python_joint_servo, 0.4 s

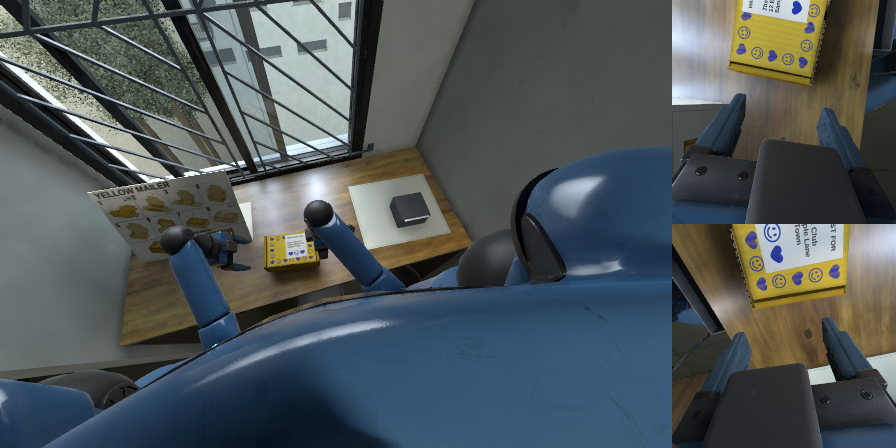R joints -27 -2 115 -1 -111 -54, 381 -64 125, 3 1 -100, 99 -16 3, 80. L joints 12 0 110 27 -112 -102, 422 191 131, 2 -42 -91, -98 16 -10, 80. Torso joints 709. Base. Camera 89 -20 864, 42 -14 -89, -31 -95 0
right.servo_j([-0.472, -0.038, 2.005, -0.009, -1.934, -0.946])
right.gripper.move(0.080)
left.servo_j([0.202, -0.008, 1.925, 0.465, -1.950, -1.788])
left.gripper.move(0.080)
torso.move(0.709)
base.move(0.000, 0.000, 0.000)

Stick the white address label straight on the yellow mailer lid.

right.servo_j([-0.414, -0.098, 2.089, -0.010, -1.947, -1.004])
left.servo_j([0.262, -0.030, 1.969, 0.467, -1.956, -1.852])
